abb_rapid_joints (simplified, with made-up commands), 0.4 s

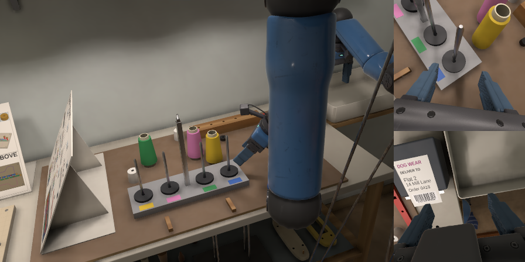R joints 4 26 88 0 -114 -4, 577 -251 159, 0 0 -100, 0 -100 0, 94. L joints -31 -19 122 -37 -93 -108, 378 195 105, 43 45 -79, 73 -69 0, 68. Torso joints 733. Base. Camera -410 529 694, 84 -21 -51, -30 -95 -10
T_ROB_R: MoveAbsJ [4.1,26.2,87.7,0.0,-113.9,-4.1], v10, fine, tool0;
T_ROB_R: g_MoveTo 94.0;
T_ROB_L: MoveAbsJ [-30.6,-18.7,122.3,-36.9,-92.9,-108.2], v10, fine, tool0;
T_ROB_L: g_MoveTo 68.2;
Set_torso [733.4];
Set_base [0.0,0.0,0.0];

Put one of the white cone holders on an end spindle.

T_ROB_L: MoveAbsJ [-38.1,-18.0,121.6,-35.2,-88.2,-114.7], v150, fine, tool0;
T_ROB_L: g_MoveTo 62.2;
Set_base [-0.1,0.1,0.0];
